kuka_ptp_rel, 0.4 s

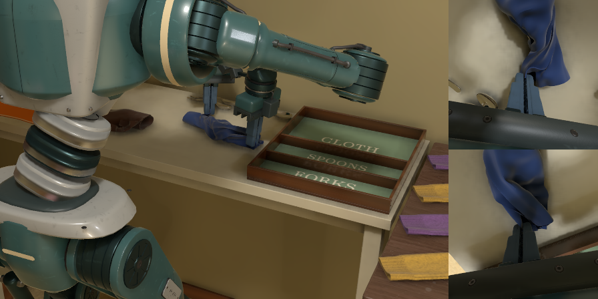R joints 59 50 -81 107 70 -76 -17, 414 -199 24, 0 10 -99, 96 -29 -3, 2. L joints 73 -8 -91 41 81 -82 -97, 523 -46 27, -9 1 -100, -54 84 5, 2. Torso joints 376. Base. Camera -886 -650 719, 82 33 -46, 38 -93 1

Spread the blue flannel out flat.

R: PTP_REL {A1 2.04, A2 -3.21, A3 0.11, A4 -8.04, A5 2.43, A6 -0.27, A7 -14.35}
R: GRIP(3.2)
L: PTP_REL {A1 -0.06, A2 0.22, A3 -0.59, A4 1.44, A5 -1.36, A6 0.93, A7 3.76}
L: GRIP(3.3)
